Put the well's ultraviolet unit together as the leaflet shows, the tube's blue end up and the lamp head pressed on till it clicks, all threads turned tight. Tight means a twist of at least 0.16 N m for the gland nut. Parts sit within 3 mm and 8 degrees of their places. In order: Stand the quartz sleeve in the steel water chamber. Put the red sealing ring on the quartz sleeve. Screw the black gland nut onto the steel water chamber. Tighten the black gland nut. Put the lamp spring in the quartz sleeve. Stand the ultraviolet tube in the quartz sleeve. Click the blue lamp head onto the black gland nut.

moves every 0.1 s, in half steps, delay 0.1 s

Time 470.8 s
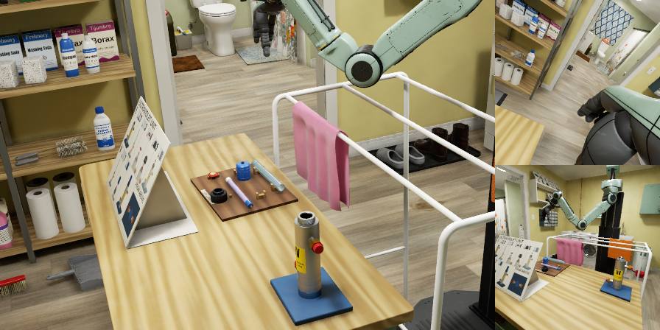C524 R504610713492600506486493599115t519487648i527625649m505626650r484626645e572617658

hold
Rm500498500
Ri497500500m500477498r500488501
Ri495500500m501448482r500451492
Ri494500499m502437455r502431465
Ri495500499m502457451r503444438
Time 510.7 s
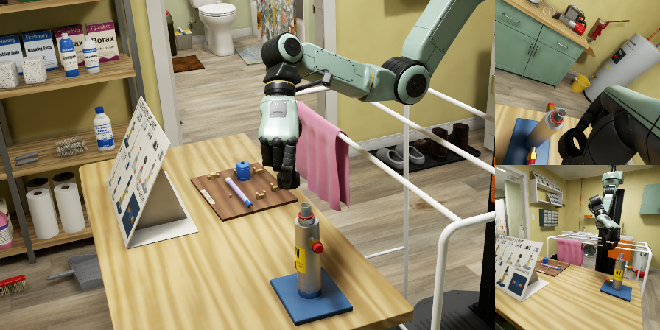C524 R512637536499600501487501401026t519525648i519587650m508554576r486551568e584612603

R532494424499458497500
R521514455498474499500
R510526482498488499500
R503520497
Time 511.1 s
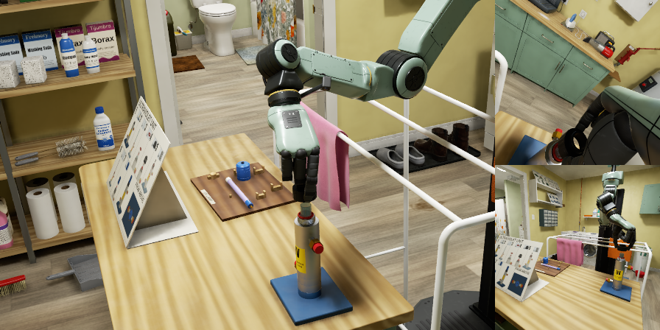C524 R518639523500600501515501401026t519525648i519587650m508554576r486551568e580605593

hold
hold
hold
R499500497
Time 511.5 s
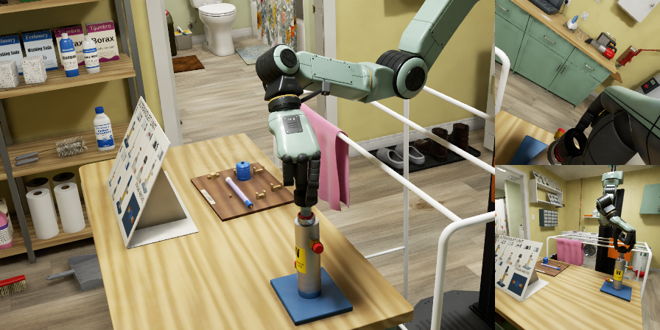C524 R518640523500600500515500401026t519525648i519587650m508554576r486551568e580605593

R499502497
R500506500
R500508500
R500510500
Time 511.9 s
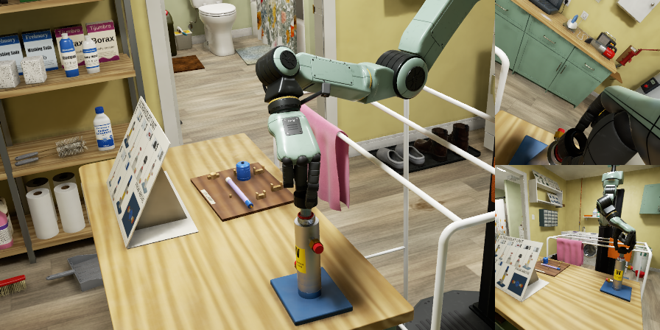C524 R518641522500600500515500401026t519525648i519587650m508554576r486551568e580605593

R500510500
R500510500
R500508500
R500508500
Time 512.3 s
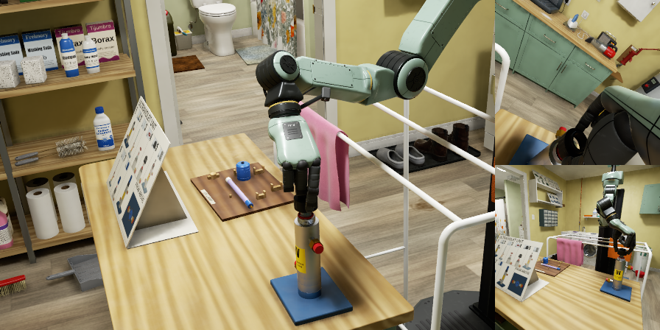C524 R518643522500600500515500401026t519525648i519587650m508554576r486551568e581605593

R500508500
R500508500
R500508500
R502510501
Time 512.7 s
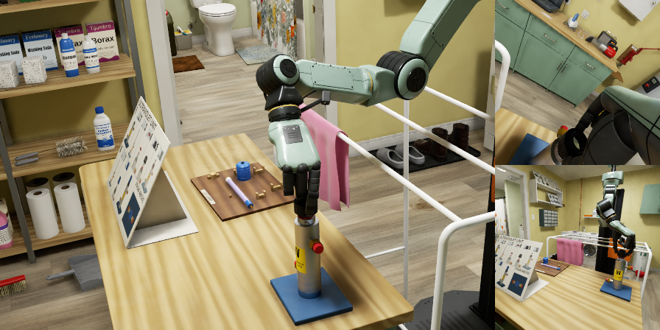C524 R518645522500600500515500401026t519525648i519587650m508554576r486551568e581605594

R502510501
R500510500
R500508500
R499508502
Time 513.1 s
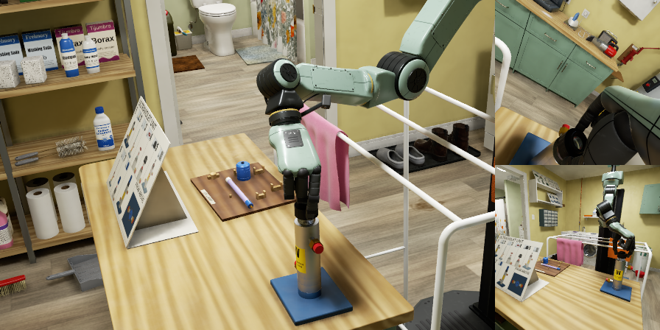C524 R518647522500600500515500401026t519525648i519587650m508554576r486551568e581606594

R499510502
R500510500
hold
hold
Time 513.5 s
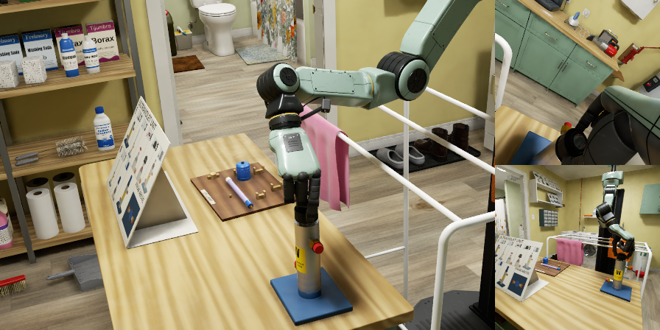C524 R518649522500600500515500401026t519525648i519586650m508554576r486551568e582606594

R500500500500534500500t502515498i502486498
R500500500500566500500t503514498i502487498
R499500502499574502500t502513498i501488498
R500502500499574502500
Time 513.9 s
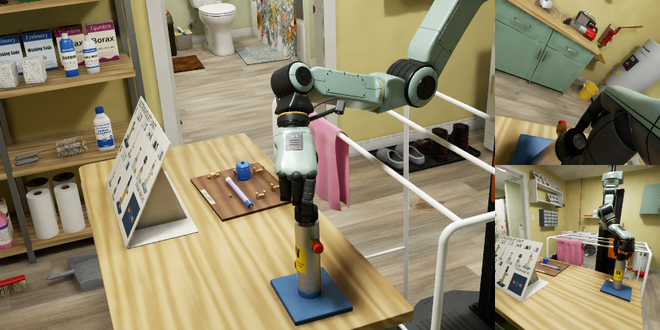C524 R518649523500600500483500401026t520525649i520587650m508554576r486551568e587611596

R500502500500572500500t501512498i501488498
R500500500500570500500
R500500500502568501500i502489498
R500502500502568501500
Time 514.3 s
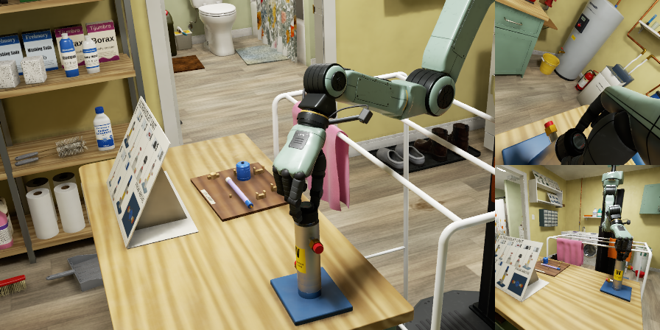C524 R518649523501600499434500425026t520525649i519587650m508554576r486551568e598618597

R500502500501568503500
R500500500501568503500
R500502500502568501500
R500502500502570501500
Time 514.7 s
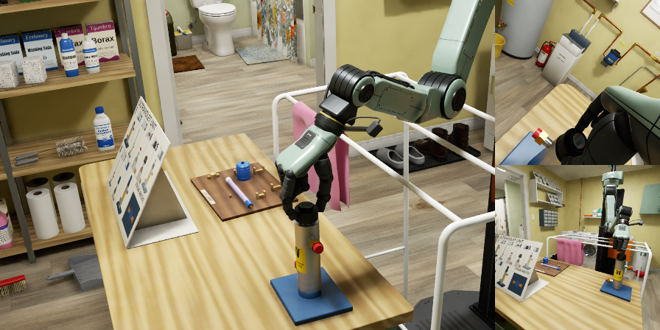C524 R518649523500600499403500475026t519525649i520587650m508554576r486551568e604619592

R500502500502574501500
R500502500503576499500t501509499i500492499
R500500500503576499500t500503500i500497500
R500500500503566499500t500499500i500501500
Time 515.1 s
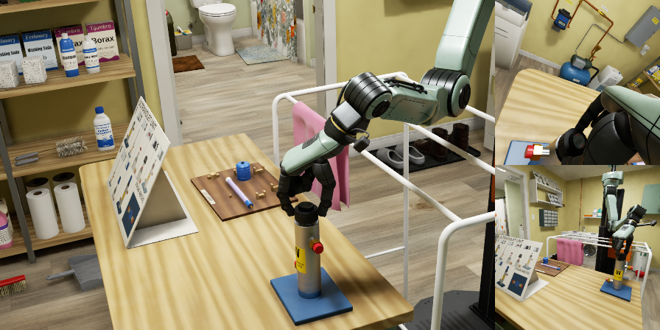C524 R518649523500600499403500524027t519525649i520587650m508554576r486551568e603615584

R500500500502510501500
R500500500500452500500i500501500
R501500503501428498500t500499500
R500498504500424500500t500497500i500503500
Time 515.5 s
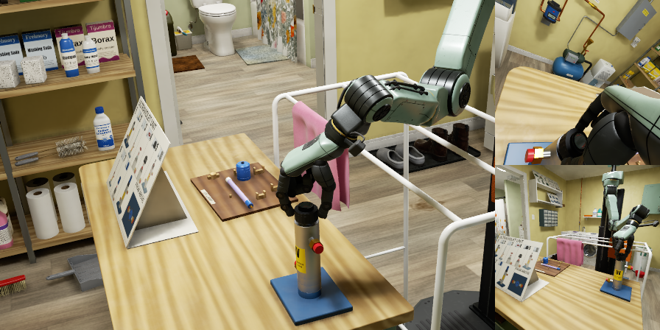C524 R518649523501600500401500513029t519523649i520589650m508554576r486551568e603615585

R500500500499424502500
R499500497499428502500i500501500m500499502r500499502
R498500499498430499500m500499507r500498506
R499498502498430499500m500498509r500499506
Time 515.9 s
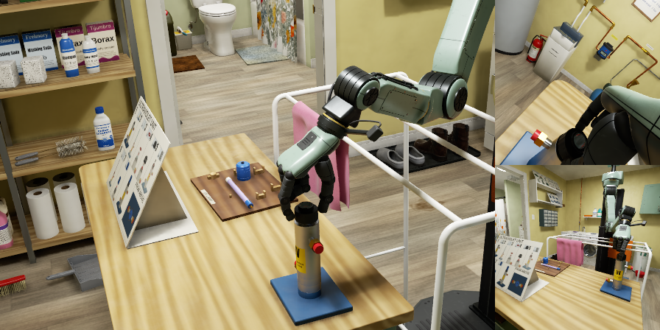C524 R518649522500600501407500464032t519521649i520591650m508553577r486551569e604619592

R499498502498430499500m500499508r500499507
R499498502498432499500m499500506r500499506
R498500499498432499500m499501504
R498500499498430499500
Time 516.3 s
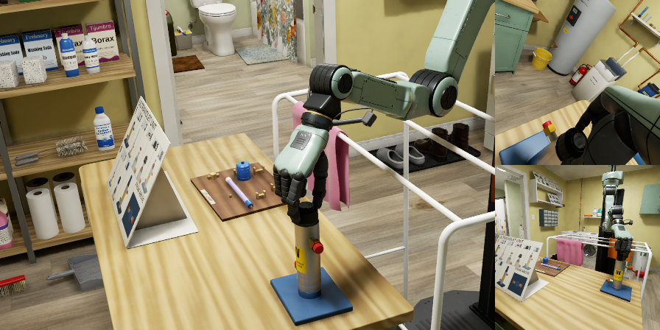C524 R518649523500600501437501422032t519521649i520591650m508552588r487549578e600619597

R498498499498428499500r500500501
R500498500498426499500t500502500i499498500m500500501
R499498502498426499500t500506500i500495500
R497498501498434499500i500494500
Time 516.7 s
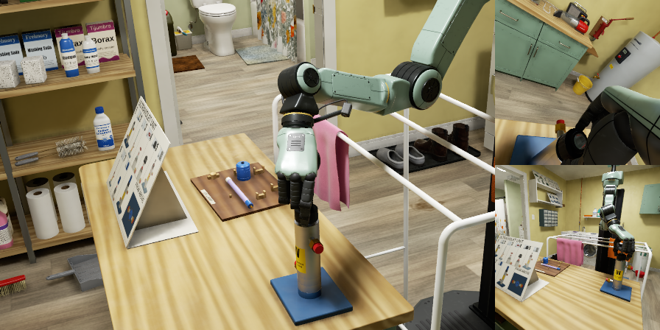C524 R518650523500600500488500401030t519522649i519590650m508552589r487549579e590613597

R498498499498488499500t500505500i500494500
R500498500500546500500t500503499i500496499
R504498502500570500500t500508498i500493498m500500498r500500498
R502498501500574500500t502512498i502489498m500500496r500500496
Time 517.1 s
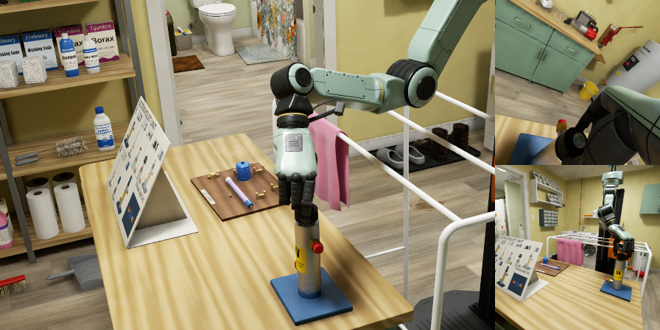C524 R518650523500600500483500401026t519525649i520587650m508552589r487549579e587611596

R500498500500572500500i502488498
R500498500499570502500i501487498m500500496r500500497
R501498498499570502500m500500496r500500497
R501498498499568502500m500500496r500500497
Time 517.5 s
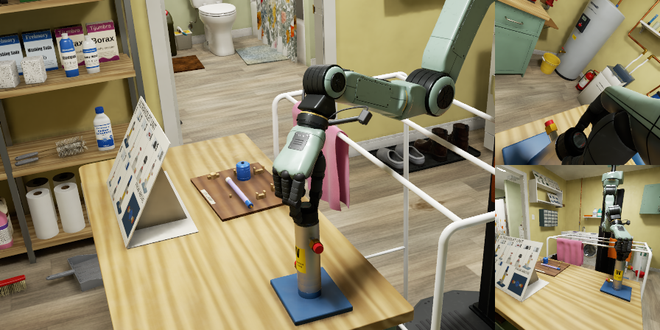C524 R518650523501600500429500429025t519526649i519587650m508552583r487549574e600619597

R501498498502568501500m500500496r500501497
R501498498502568501500t502511498m500500496r500501497
R501498498501570503500
R500498500501572503500m500501497r500501497
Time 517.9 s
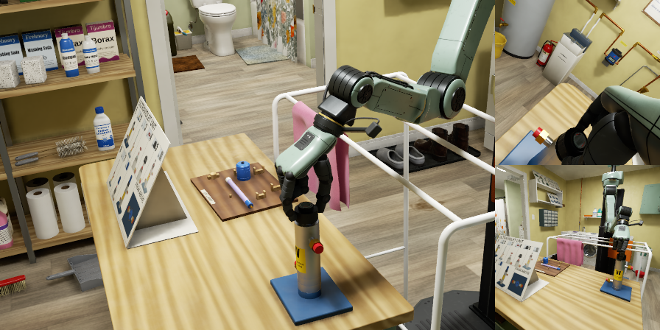C524 R518650523501600499405500468025t519525649i519586650m508552579r487550571e604620594

R501498498502572501500
R501498498502574501500t501509499i501491499
R501498498500578500500t500503500i500497500m500500501r500500501
R500496500500574500500t500499500i500501500m500499502r500499502
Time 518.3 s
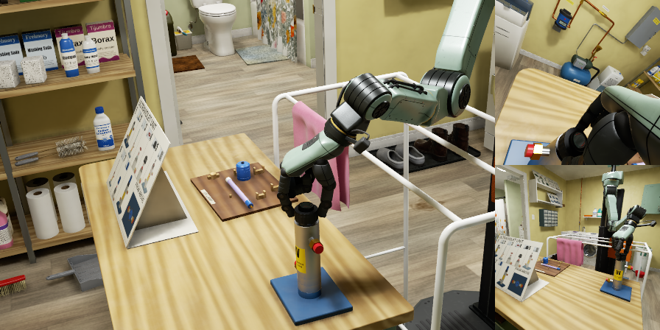C524 R518650523500600499403500524026t519525649i519587650m508553576r486551568e603615585

R500496500503544499500
R500498500503514499500t500499500
R500498500502502501500i500501500
Rt501497500i500503500
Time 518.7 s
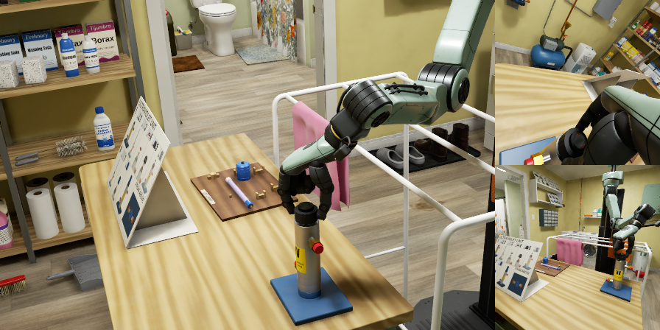C524 R518649523500600500413500549028t519523649i519588650m508552578r487550570e600609577

Rt501497500i500504500
hold
R500500500500494500500i500501500m500500505r500499504
R500500500500468500500t500501500m500500507r500499507
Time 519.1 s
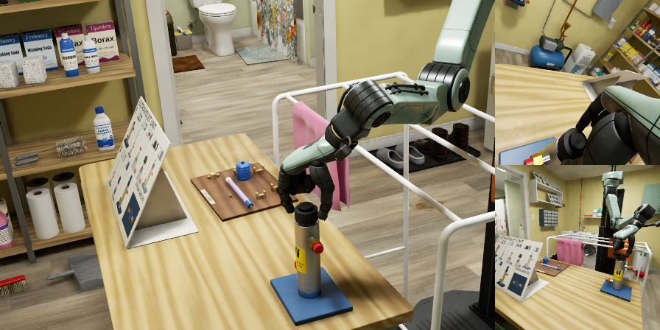C524 R518649523500600500413500549033t519521649i519592650m508552578r487549570e600609577

R500500500501438498500t500501500i500499500m500500508r500499507
R501500503499426497500m500500506r500500505
R499500502498424499500
R500502500497426501500m500501502
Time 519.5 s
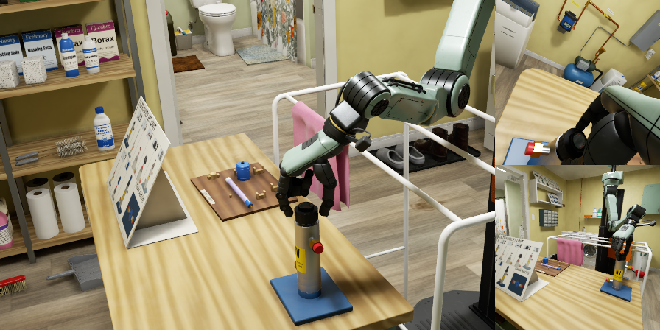C524 R518649523501600501400501497031t520521649i519592650m508552588r487548579e604617588

R500500500497428501500
R499500502497430501500
R497500501498432499500
R499500502498432499500
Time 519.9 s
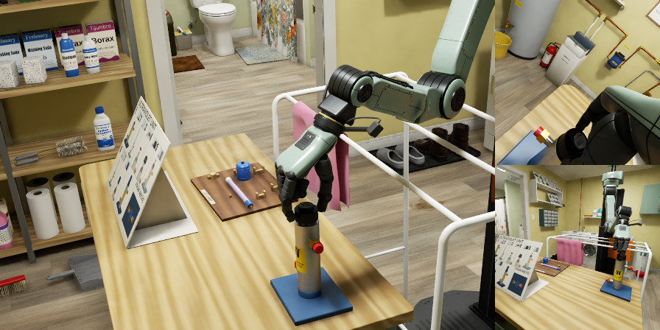C524 R518650523500600501412500452032t520521649i519592650m508553589r487548579e604620594

R497498501498432499500
R500500500498432499500
R500500500498430499500
R500500500498428499500
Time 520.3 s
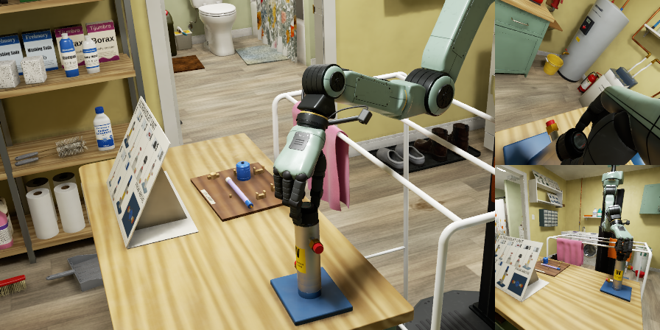C524 R518649522500600501448500414032t520521649i519592650m508553589r487548579e598618597

R498498499498428499500t500502500i500497500
R497498501499426497500t500505500i500494500
R499498502499434497500t500505500i500493500
R500498500498488499500t500505500i501493500
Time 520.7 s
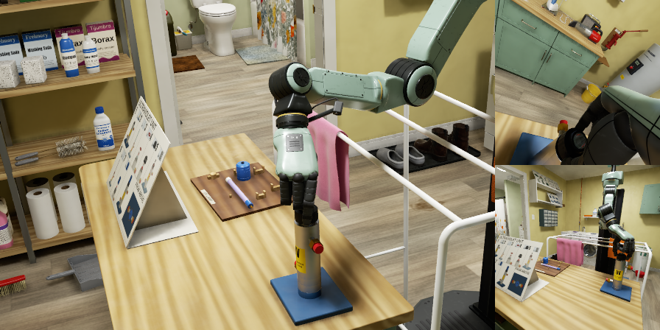C524 R518649523500600500501500400027t520524649i519588650m508553589r487548579e586611596

R500500500500548500500t500503499i501495499
R502500501501570498500t500508498i501492498m500500498r500500498
R502500501500574500500t501512498i501488497m500500496r500500496
R500500500500574500500t502511498
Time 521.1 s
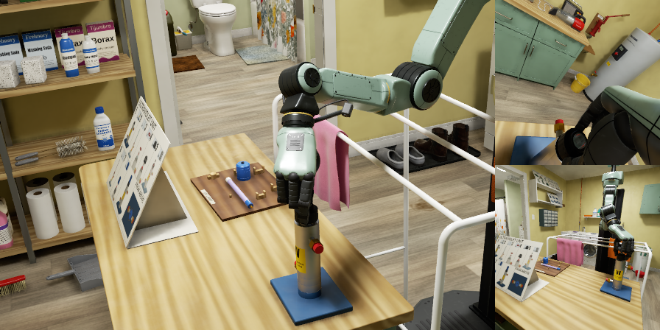C524 R518649523501600500470501405026t519525648i520587650m508553588r487549578e590614597

R500500500500572500500m500500496r500500497
R500498500499570502500m500500496r500500497
R502498501501568503500m500500496r500500497
R502498501502568501500m500500496r500501497
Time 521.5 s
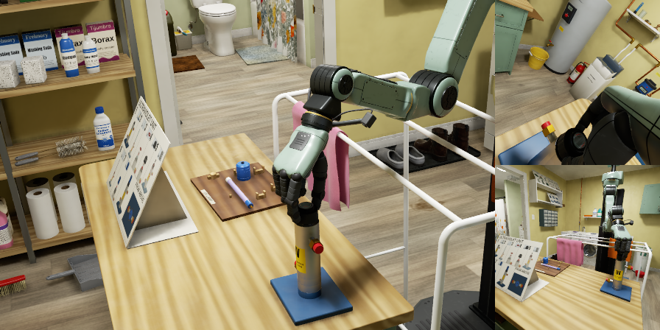C524 R518650523501600500425500434025t519525648i520586650m508553582r487549573e600619597

R500500500500568500500m500500496r500501497
R500498500501570503500
R501498498502572501500m500501497r500501497
R501500498502574501500
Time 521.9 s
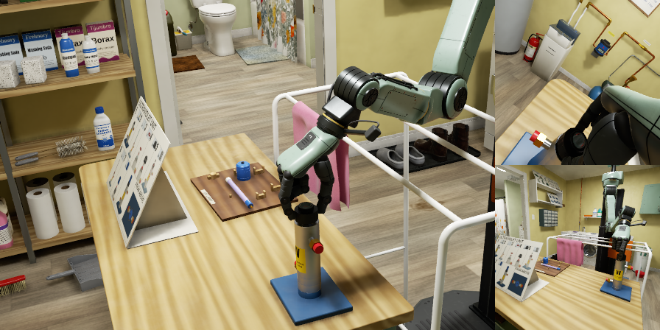C524 R518650523501600499401501488026t519525648i520586650m508553577r487550569e604618590

R501498498502576501500t501508499i501491499
R501498498502576501500t500503500i500497500m500499501r500500501
R500498500502566501500t501500500i500501500r500499502
R500498500502512501500t501500500
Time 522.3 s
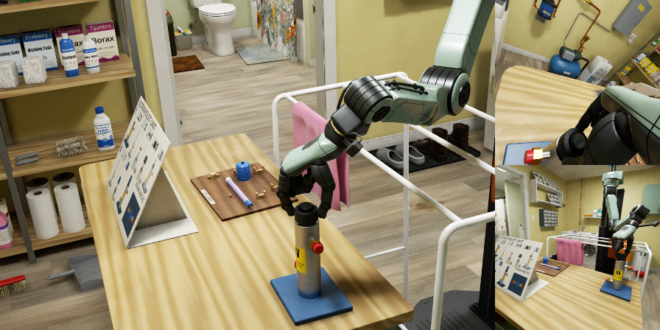C524 R518650523500600499407500537027t519524648i519587650m508553577r487550569e602613582

R500498500502454501500t501499500i500501500
R501500503500428500500t500499500
R501498503500426500500t499497500i500502500
R500500500500426500500t500498500
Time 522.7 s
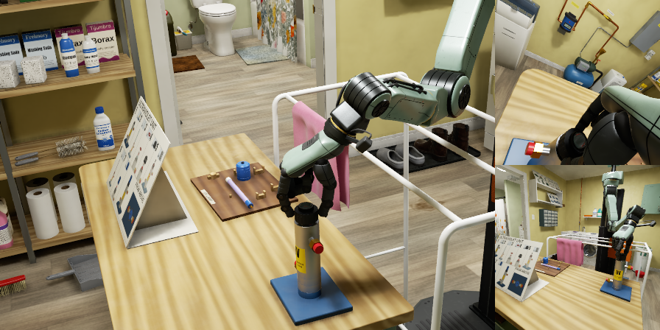C524 R518650523500600500400500505029t520523649i519589650m508553577r487549570e603616585

R498502499498428499500t500499500
R498500499498430499500m500500502r500500501
R498498499498432499500m500500506r500499505
R499500502498432499500m500500507r500499507
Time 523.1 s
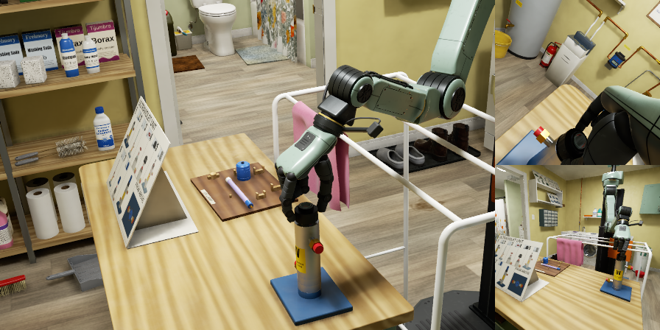C524 R518649522500600501412501452031t519521649i519591650m508553579r487549571e604619594

R499500502498432499500m500500507r500499506
R500500500498432499500m500500506r500500504
R498500499498432499500
R498498499499430497500r500500502
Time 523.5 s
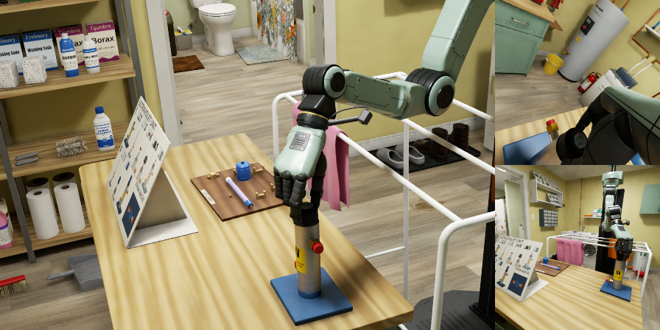C524 R518650523499600501449500414031t519521649i519591650m508552588r487548578e598618597

R500498500499426497500t500502500i500497500m500500501
R500498500499426497500t500505500i500494500
R499498502499430497500i500494500
R500498500499456497500t500504500i500499500
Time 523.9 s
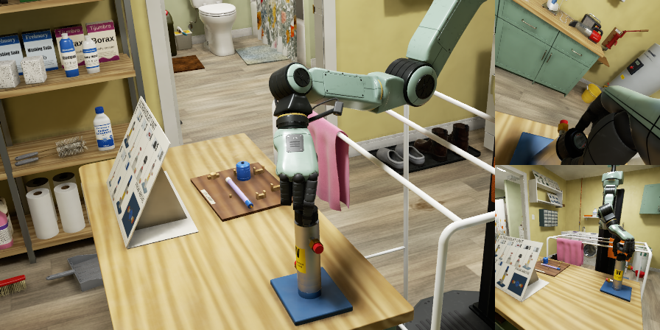C524 R518650523499600501502501400027t520524649i519588650m508552589r487548580e587611596

Ri501495499r500500499
R500498500t500507499i502490498m500500497r500500497
Rt500511498i502487498m500500496r500500496
R500500500500506500500m500500496r500500496
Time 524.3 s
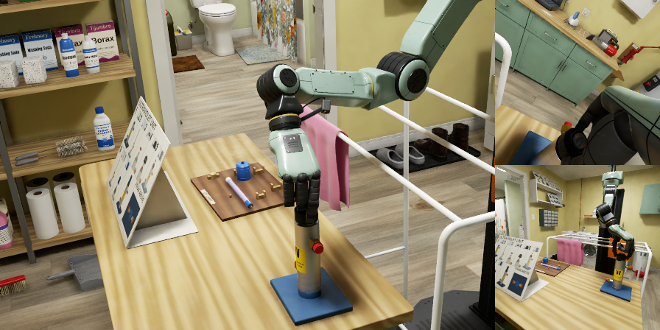C524 R518650522500600500514500401026t520525649i520587650m508552587r487548578e582606594

R500500500500532500500t500512498i501487498m500500496r500500496
R499498502500560500500m500500496r500500497
R501498503499572502500t501512498m500500496r500501497
R500500500499572502500m500500496r500501497
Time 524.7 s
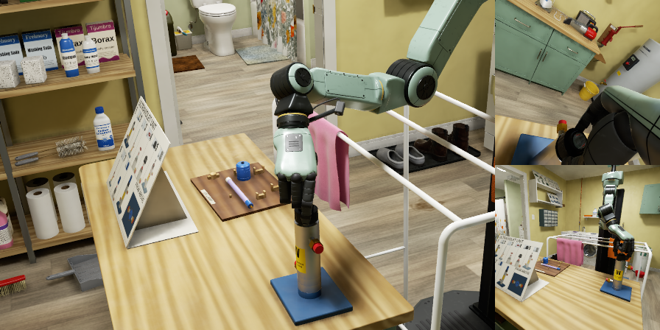C524 R518650523501600500483500401025t519525649i520586650m508552582r487548573e587611596

R500500500500572500500
R500500500500570500500m500500497r500501497
R500500500501568503500
R502500501501566503500m500501498r500501498
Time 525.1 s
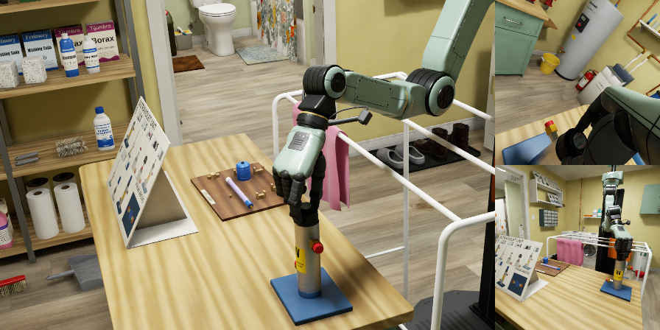C524 R518650523501600499434500425025t519525649i519586650m508552578r487550569e598618597

R500500500500568500500
R500500500500568500500m500501499r500502499
R500500500502568501500
R500500500503570499500
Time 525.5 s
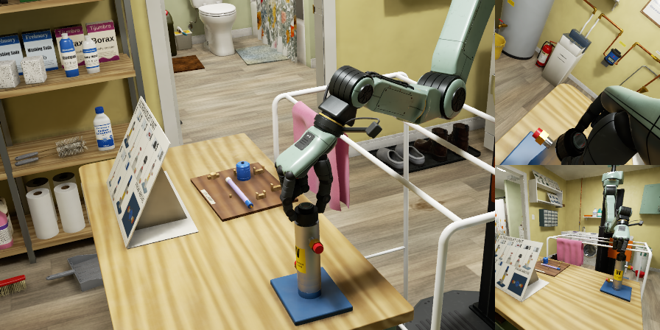C524 R518650523500600499405500468026t519525649i519586650m508554576r487552567e604620594

R500500500503572499500
R500500500502574501500t501509498i501491498
R502500501502576501500t500503500i500497500
R502498501503566499500t501500500i500501500
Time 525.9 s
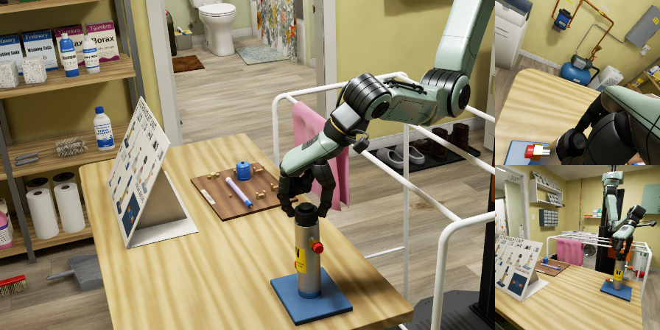C524 R518650523500600499403500524026t519524649i519586650m508554576r487552567e603615585

R501498498503510499500t500499500
R500500500501452498500i500501500
R501500503500428500500t500499500
R501498503499424502500t500497500i500502500
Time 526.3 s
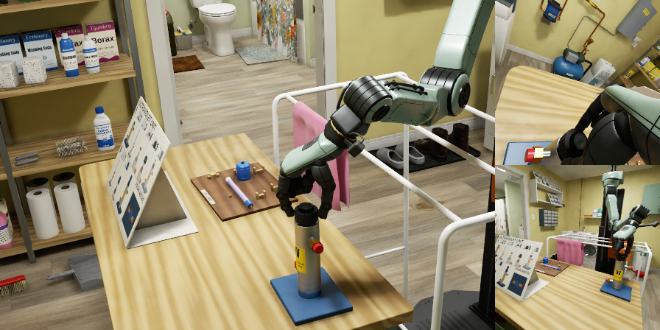C524 R518650523501600500402501520029t519523649i519588651m508554576r487552567e602613582

R500500500500426500500t500496500i500503500
R498502499498428499500t500498500
R498502499498428499500i500502500m500499503r500499503
R500498500498430499500t500501500m500500507r500499506
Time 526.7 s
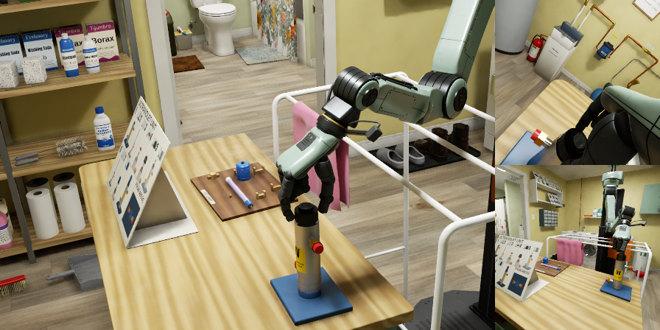C524 R518650523500600501407501464034t519520649i519591651m508554576r487552567e604619592

R501498503498432499500m500500507r500499506
R499500502497432501500i500500499m500500507r500499506
R498500499498430499500m500499506r500498505
R498500499498430499500i500499500m500499505r500498505
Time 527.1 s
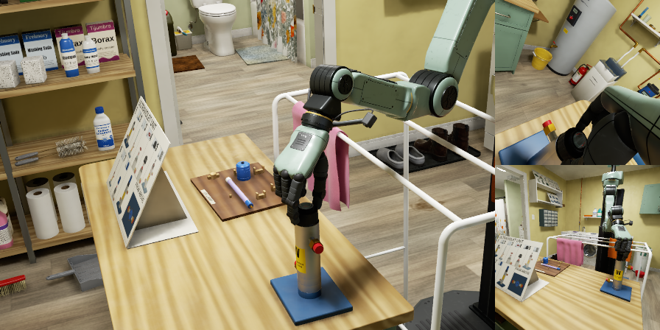C524 R518650523499600501437500422033t519521649i519592650m508553585r487550575e600619597

R498498499498428499500
R500498500499428497500t500502500m500500502
R500498500499426497500t500505500i500496500
R500498500498434499500t500505500i500494500
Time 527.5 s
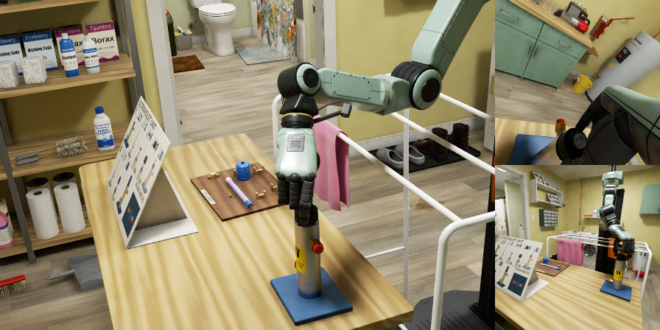C524 R518650523499600501488501401031t519522649i519591650m508552589r487548579e590613597

R500498500496488498500t500505500i500494500
R500498500499546497500t500501500i501498500
R502498501500570500500t500505499i501495499m500500499r500500499
R502498501499574502500t501509498i501490498m500500496r500500496
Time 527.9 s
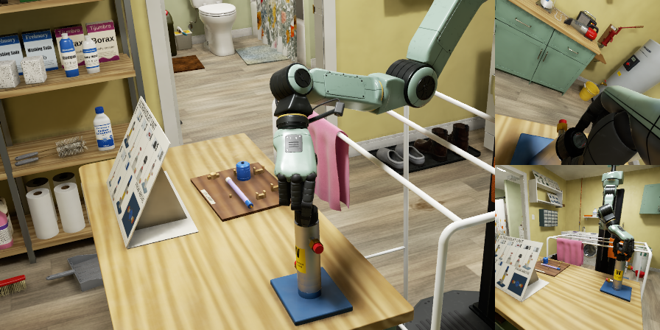C524 R518650523500600500483500401027t519524649i520588650m508552590r487548579e587611596

R500500500500572500500t501511498i501488498
R500498500500570500500t502510498m500500496r500500496
R500498500499570502500t502511498i501487497m500500496r500500497
R501498498499568502500m500500496r500500497
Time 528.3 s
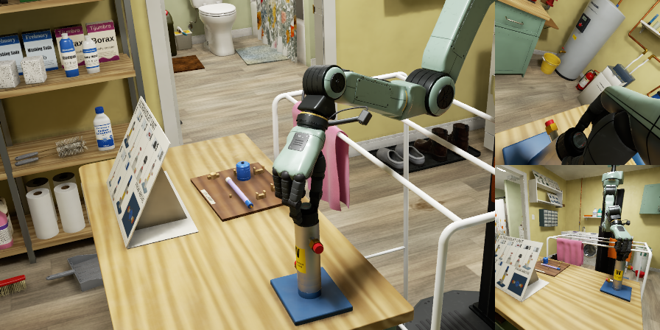C524 R518650523501600500434500425025t519526648i520587650m508552585r487549574e598618598

R501498498502568501500m500500496r500501497
R501498498502568501500
R501498498502570501500m500500496r500501497
R501498498502570501500
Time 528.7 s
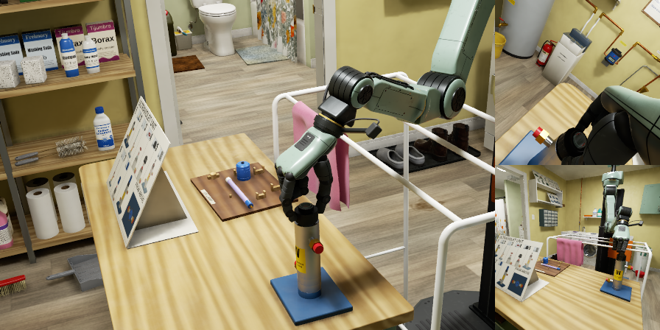C524 R518650523501600499405500468025t519525648i519586650m508552580r487550571e604620594

R501498498502572501500m500501497r500501497
R501498498502574501500t501509499i501491499m500501499r500501499
R501498498502578501500t500503500i500497500m500500501r500500501
R500498500502572501500t500499500i500501500
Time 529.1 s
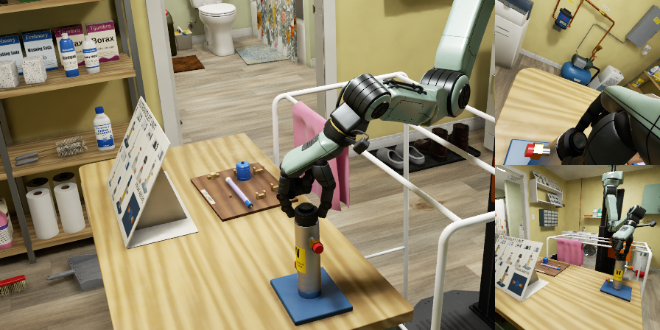C524 R518650523500600499403501524026t519525649i519586650m508553577r487551568e603615585

R500498500502544501500
Ri500501500
Rt501500500i500501500
Rt501498500i500502500
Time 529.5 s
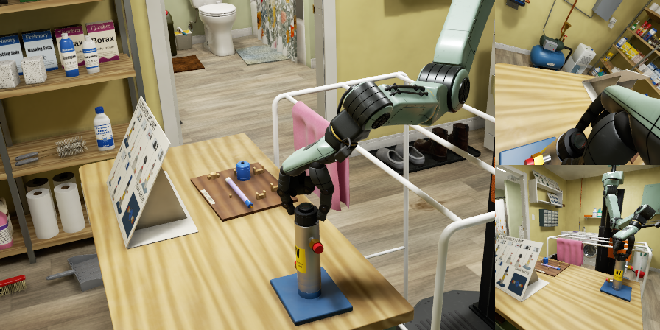C524 R518650523500600500413500549028t519523649i519588650m508553578r487550570e600609577

R500498500500496500500
R501498498500468500500
R500500500501438498500i500501500m500499504r500499503
R501500503501426498500m500500507r500499506
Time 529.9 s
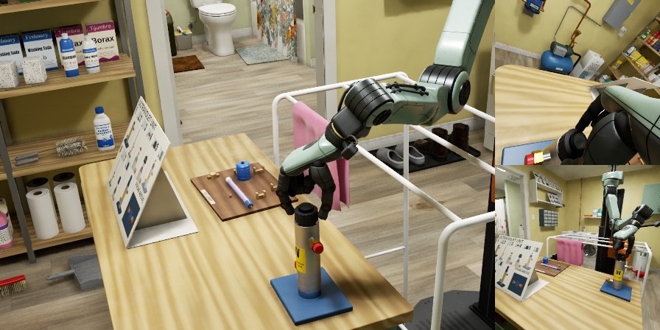C524 R518650522500600500406500533031t519521649i519590650m508552578r487550570e601611579

R499500502498424499500m500500507r500499507
R499500502497426501500m500501506r500499506
R500500500497428501500m500500504
R500500500498430499500m500500503r500500502
